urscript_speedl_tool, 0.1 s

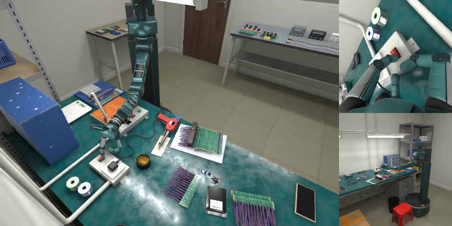R -327 761 549, -28 70 -66, 24 71 66, 10, tips 0 -2 153, 17 10 113, -17 10 112. Base. Camera 1560, 0 66 75, 100 0 0

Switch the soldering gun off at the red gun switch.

speedl(in_tool([0.007, -0.075, -0.068, 0.00, 0.00, 0.00]), a=5)
rq_move(237)
set_thumb([0.000, 0.000, 0.000])
set_index([0.000, 0.000, 0.000])
set_middle([0.000, 0.000, 0.000])
set_base([0.000, 0.000, 0.00])
